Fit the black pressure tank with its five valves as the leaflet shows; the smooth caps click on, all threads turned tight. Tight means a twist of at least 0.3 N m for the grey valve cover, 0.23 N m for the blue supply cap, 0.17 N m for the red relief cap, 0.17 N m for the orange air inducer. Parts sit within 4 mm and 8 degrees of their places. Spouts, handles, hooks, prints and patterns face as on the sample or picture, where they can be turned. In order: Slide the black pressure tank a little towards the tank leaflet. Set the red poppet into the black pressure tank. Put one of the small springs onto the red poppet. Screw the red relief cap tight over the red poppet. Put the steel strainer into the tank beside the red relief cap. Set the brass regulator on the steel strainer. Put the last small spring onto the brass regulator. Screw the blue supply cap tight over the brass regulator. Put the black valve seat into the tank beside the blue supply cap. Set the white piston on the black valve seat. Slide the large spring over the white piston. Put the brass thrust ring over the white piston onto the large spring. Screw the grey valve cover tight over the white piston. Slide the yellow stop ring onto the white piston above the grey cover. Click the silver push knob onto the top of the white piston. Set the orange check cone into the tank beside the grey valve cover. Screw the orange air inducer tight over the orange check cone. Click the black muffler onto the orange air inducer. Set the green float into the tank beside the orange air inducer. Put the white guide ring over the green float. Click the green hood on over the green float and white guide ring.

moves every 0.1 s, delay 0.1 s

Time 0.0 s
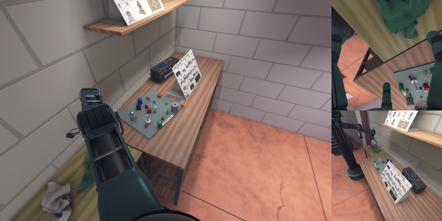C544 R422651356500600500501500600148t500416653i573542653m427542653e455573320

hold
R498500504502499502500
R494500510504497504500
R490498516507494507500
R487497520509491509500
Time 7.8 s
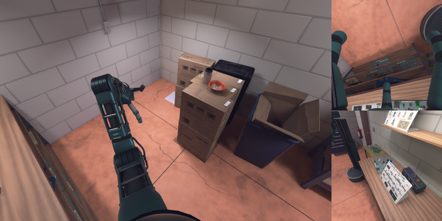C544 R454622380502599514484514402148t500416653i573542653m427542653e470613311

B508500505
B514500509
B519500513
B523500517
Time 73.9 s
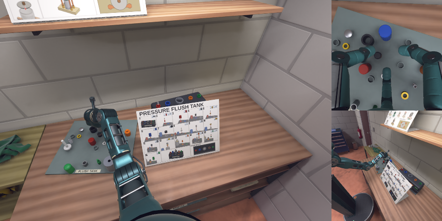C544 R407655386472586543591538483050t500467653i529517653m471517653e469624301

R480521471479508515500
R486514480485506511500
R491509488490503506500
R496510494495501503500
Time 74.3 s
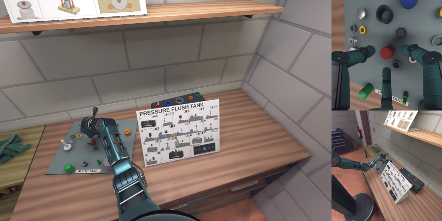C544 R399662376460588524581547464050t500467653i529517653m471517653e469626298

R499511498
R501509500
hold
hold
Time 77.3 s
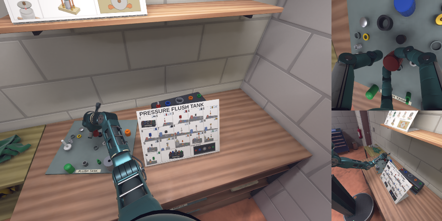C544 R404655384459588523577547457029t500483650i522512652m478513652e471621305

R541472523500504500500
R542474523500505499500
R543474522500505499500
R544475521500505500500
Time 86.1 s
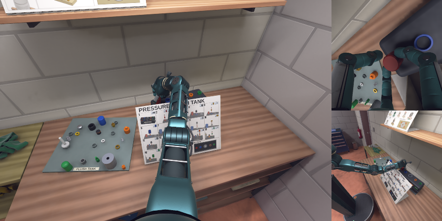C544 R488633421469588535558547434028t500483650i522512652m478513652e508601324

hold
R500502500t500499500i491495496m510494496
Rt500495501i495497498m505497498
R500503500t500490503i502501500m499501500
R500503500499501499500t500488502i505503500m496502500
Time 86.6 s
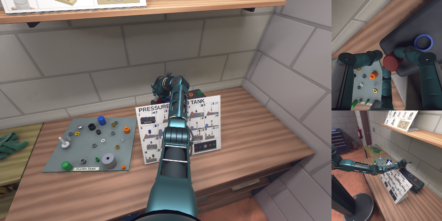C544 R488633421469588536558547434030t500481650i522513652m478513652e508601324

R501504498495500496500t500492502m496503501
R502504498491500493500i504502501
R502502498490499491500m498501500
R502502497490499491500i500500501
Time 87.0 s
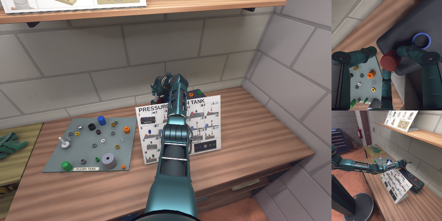C544 R489635420475593528561537430044t500470653i527515652m474515653e506594327

R502501497494500494500i499500500
R501500499498500497500
hold
hold
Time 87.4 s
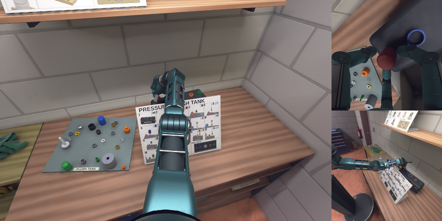C544 R489636419482596521564527428045t500470653i527515653m473515652e506590329

R500499500500505500500t500503500i497498500m502499500
R499499500500510500500t500503499i497498499m502499499
R499500499500512500500t500506498i493496497m507496498
R498500501500511500500t500501500i499500500m500500501
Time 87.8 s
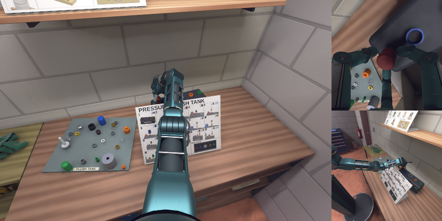C544 R489636419484596522559527424041t500472653i525514653m474515652e504593327

R494500509500507500500t500503499i497498499m503498499
R491500514500503500500t500498501i502501501m500500501
R493500502
R497500485i501500501
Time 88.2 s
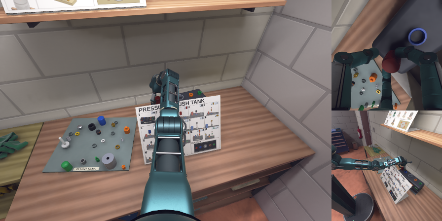C544 R487636422486596523550527418036t500475652i523513652m477514652e502591329

R500501475
R510501484
R523502504i495497499
R513501519t500501500
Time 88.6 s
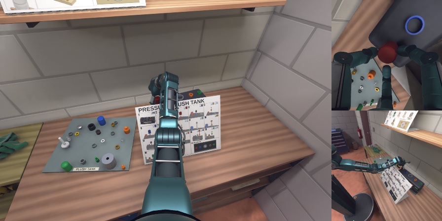C544 R488636416486596524550528418039t500472653i525515653m477513652e502602324

R490501522t500504499i499499500
R479500509
R489500492
R497502478
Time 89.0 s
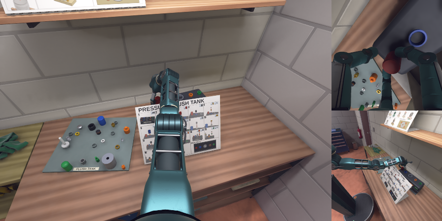C544 R487635422486596523550527418038t500473653i523513653m475514653e501591329

R505502479i498499499
R518501496i496497498
R520500514
R500500522
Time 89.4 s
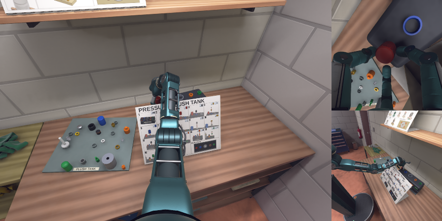C544 R489636417486596524550528418040t500470653i524514653m477513653e503601325

R481500515t500503499
R483500499i500500501
R494501483t500499500
R501501476t500499500i499499500
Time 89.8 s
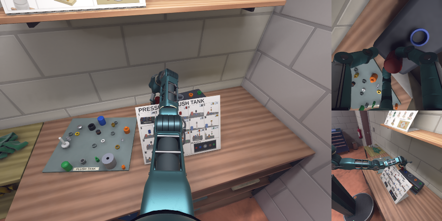C544 R487636421486596523550527418038t500474652i524514653m476514653e501593328

R513501488
R523501508i496497498
R509500521t500503499i498499499
R486500521
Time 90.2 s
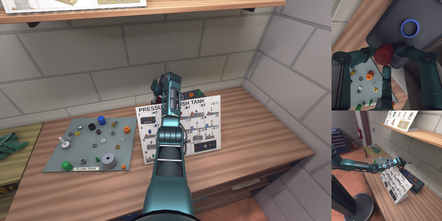C544 R491636418486596523550527418040t500469653i524514653m477513653e504599326

R480499506t500502500
R490500488
R498502476
R507502482
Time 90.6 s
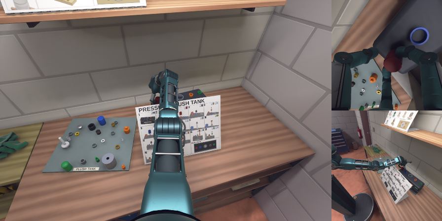C544 R487636420487596524550527418039t500474652i526515653m476514653e502596326

R521501500t500499500
R517500517
R495500523t500504499
R480500512
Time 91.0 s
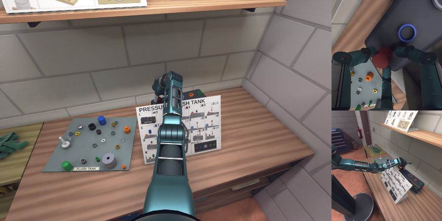C544 R492636419486596523550527418038t500471653i523513652m477514653e505597326

R486500495
R495501481
R502501477i498499500
R515501492
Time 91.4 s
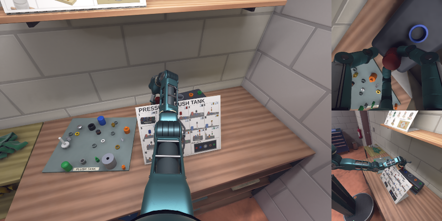C544 R487636418487596524550527418040t500474653i527515653m477513653e502598325

R522501511i496498499
R505501522i499499500
R485500519
R487499504
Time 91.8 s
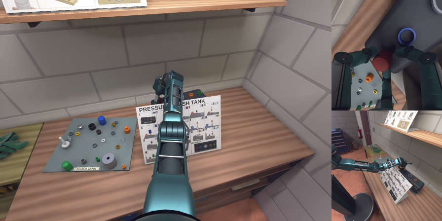C544 R492637420486596523550527418039t500473653i523513653m474515653e504594327

R501500491
R506502489
hold
R501499498
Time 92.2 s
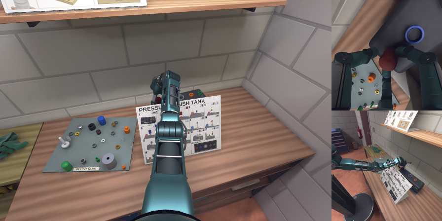C544 R489637419486596523550527418037t500473653i523513653m477513653e503597326

hold
hold
hold
R500500502
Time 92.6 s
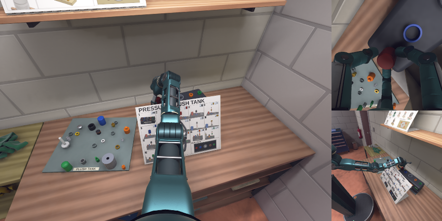C544 R489637419486596523550527418037t500473653i523513653m477513653e503597326

R496500508
R492501512
R493500500
R497501484
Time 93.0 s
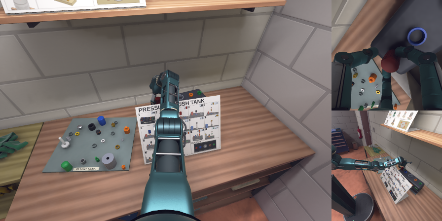C544 R487637422486596523550527418037t500473653i523513653m476514653e502592328

R501502478501500501500i499499499
R505501491504500503500
R507502505505500504500i496498498
R506501509
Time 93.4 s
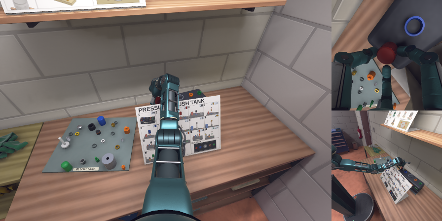C544 R488637417485595526550530419038t500473653i525514653m477513653e502603323

R503500505501500501500i499499500
hold
hold
R500500499
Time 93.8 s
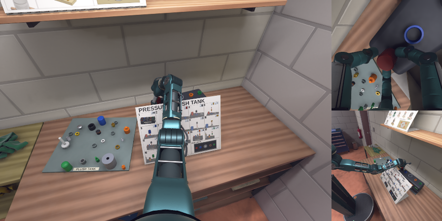C544 R489637419482594529549534420036t500473653i523513652m477513653e504602323

Rt500502500i499500500m501499500
R500501500500495500500t500506500i496498500m505497500
R500501501500487500500
R501500501500482500500t500506500i496498500m505497500
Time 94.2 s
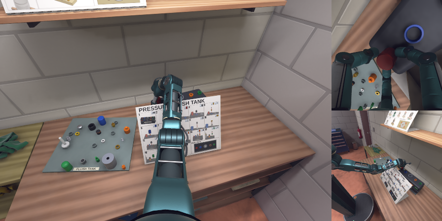C544 R489637419482594529551534421033t500476653i522513652m478513653e504602324

R501499501500481500500t500505498i493496497m507496497
R501500500500487500500t500513493i483490491m517490490
Rt500521489i475486485m526485484
Rt500521489i474485484m526485483
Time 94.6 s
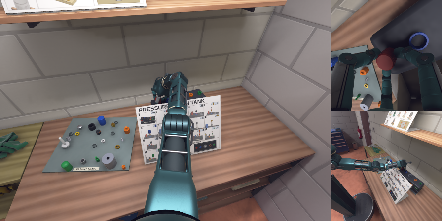C544 R489637419476594523568534435028t500478653i520511652m481511653e508590328

hold
R500499500500504500500i475486485
R500499500500510500500m525486484
R500499500501515501500
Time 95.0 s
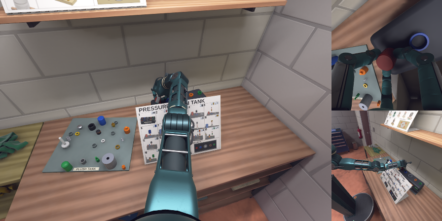C544 R489638419477594524566533433027t500479652i519511652m481511652e507593327

R500499499501517501500
R500498499501516500500
R500498500500516500500
R500498500501516500500
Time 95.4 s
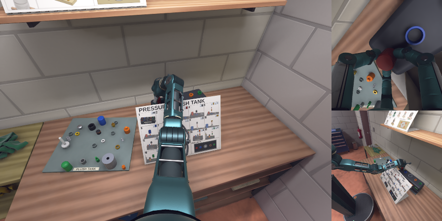C544 R489638419482594528551534421027t500479652i519511652m481511652e504602323

R500498499501516500500
R499498500501517500500
R499498500501516500500
R500498500501511500500
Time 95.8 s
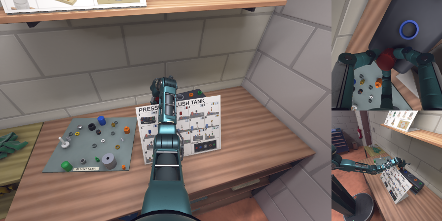C544 R489638419489594532531534411027t500479652i519511652m481511652e500607321

R500498500
R500498500500502501500
hold
hold
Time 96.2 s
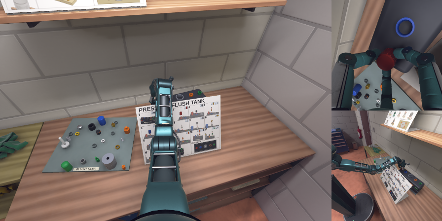C544 R489638419492594533522534408026t500479652i519511652m481511652e498608320

Rt500518491i477487487m523487487
Rt500509496i489494495m511494495
R500498500501501500500t500499500i500500501m500500501
Rt500499500i501500500m499500500
Rt500498500i501501500m499500500
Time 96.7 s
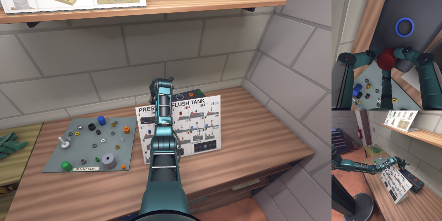C544 R489637419492594533521534408030t500478652i521512653m480512653e498608320

Rt500498500i501501499m499500499
R500501499t500498500i502501499m499501499
hold
Ri501500500
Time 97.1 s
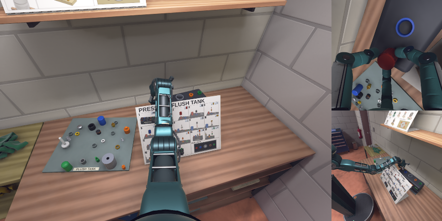C544 R489637419492594534521535409034t500475653i523513652m478513652e498608320

R500501500500495500500t500498500
R501501500500489500500
R502500500499485500500m499501501
R501500500499484500500
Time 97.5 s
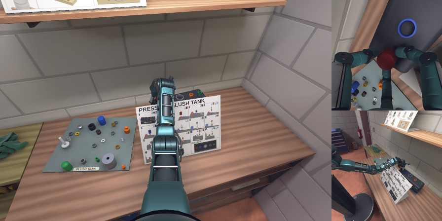C544 R489637419489594533530534411036t500474653i523513652m478513652e499608321

R501500500500484500500
R501499500501486500500
R500499500500492500500
hold
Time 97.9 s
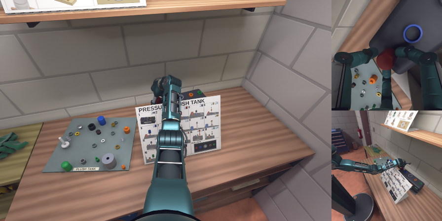C544 R489637419483594530548534420037t500473653i523513652m476514653e503604323

hold
R500500500500492500500t500503500i498499501m503498500
R501501501500484500500t500505500i497498501m505497500
R502500501500481500500t500505500i496498500m505497500
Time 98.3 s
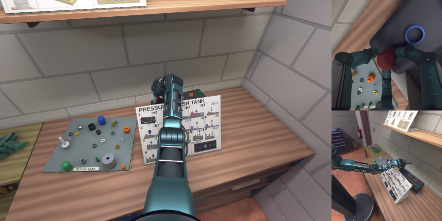C544 R489637419480594527558534426033t500476653i522513653m478512653e506599325

R501500501500483500500t500505500i495497500m503499500
R501499500500489500500t500504498i494497497m506496497
Rt500512494i485491492m517490491
Rt500519491i477487486m526485485
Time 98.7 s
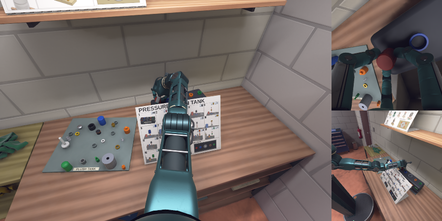C544 R489637419476594523569534436028t500478652i520511652m480512653e508589328

R500499500500501500500t500522488i473484483m529483481
R500499499500506500500
R500499499500512500500t500521489
R500499499501515501500m528484482
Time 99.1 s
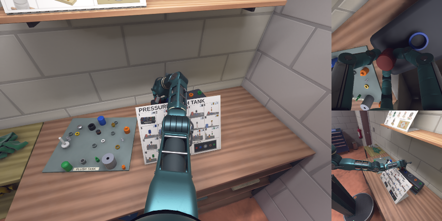C544 R489637419477594524565533432026t500479652i519511652m481511652e507591328

R500499499501516501500
R499498499501517500500
R499498499500517500500
R499498499501517501500
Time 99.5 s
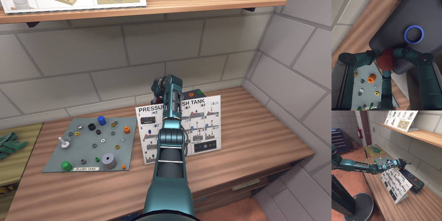C544 R489638419484594529548534419026t500479652i519511652m481511652e504602323

R500498500501517501500
R500498500501518500500
R500498500500517500500
R501499499500512501500
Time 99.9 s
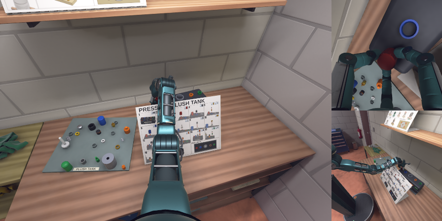C544 R489637419491594533529534411026t500481652i521512653m482511651e500607321

Ri471483482m526485484
hold
hold
R501499499500500500500
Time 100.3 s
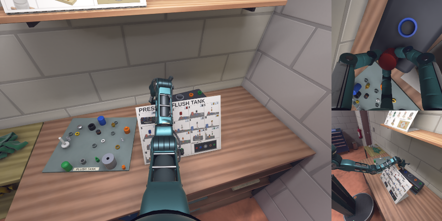C544 R489637419492594533524534409026t500482651i521512653m482510651e498608320

hold
Rt500518490i470483481m526486484
Ri470483481m526487484
R500499499500500500500i470483481m526487484
Ri470483481m526487485
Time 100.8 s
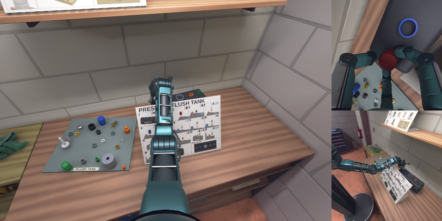C544 R489637419492594533526534410026t500482651i522512653m482510651e498608320

Rm526487485
Rm526488485
R501499499t500513494i478488488m519491491
R502499498500505502500t500504499i493496498m506497498
R503499498500507502500t500499500i501500500m499500500
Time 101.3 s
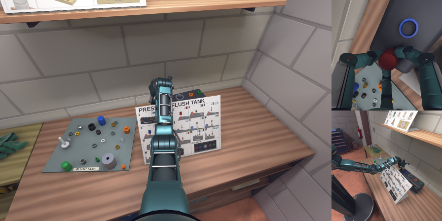C544 R488637419492594533528534410026t500482651i522513653m482510651e498607321

R503499498500506502500t500499500
R502500498t500499499i501501499m499501499
R502500499500502500500t500499499i502501500m499501500
Rt500494499i505503500m495503500
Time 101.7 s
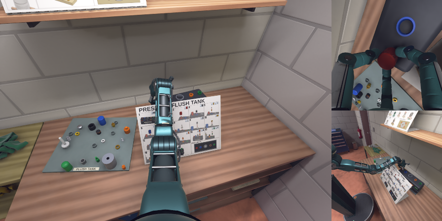C544 R489637419492594533521534408032t500478653i523513653m480512652e498608320

R500500500500501500500t500490500i505503500m491505501
Rt500490500m492505500
R499500499500501500500t500495500m496502500
R500499500500500500500t500499500
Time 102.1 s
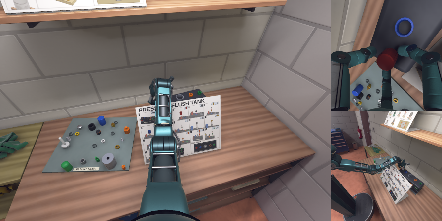C544 R489637419493594533520534408049t500467652i528516653m472516652e497608320

R500494500501497500500
R500489501502493500500
R499488501503489501500
R500490502504485502500
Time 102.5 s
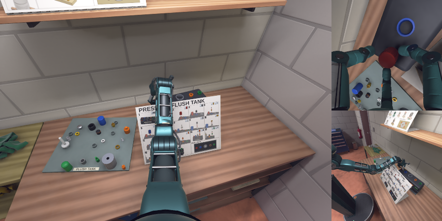C544 R489635419491594534524535410049t500467652i529516653m471517652e498608320

R500492502504483502500
R499493502504483502500
R499494502504483502500
R499495502504484503500
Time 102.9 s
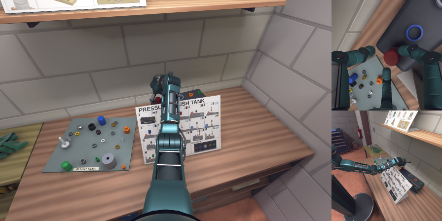C544 R488631420480591536545542421049t500467652i529516653m471516652e504605322

R499495502503485503500
R499494501502488502500
R495488498501492501500
R488484494
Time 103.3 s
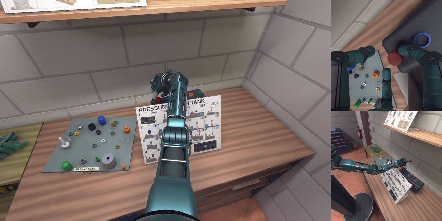C544 R488629421471589536557546432049t500467652i529516653m471516652e507600324

R474484488500497500500
R461487482499495500500
R453492477499494500500
R452496475499494499500
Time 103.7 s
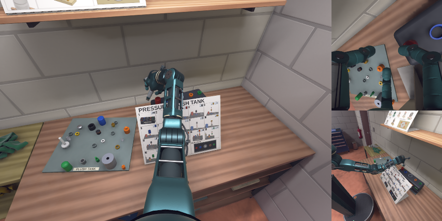C544 R478622416468589534561546436049t500467652i529517653m471516652e503602324

R453500473499494499500
R454502473499494500500
R455505471499494500500
R456507470500493499500
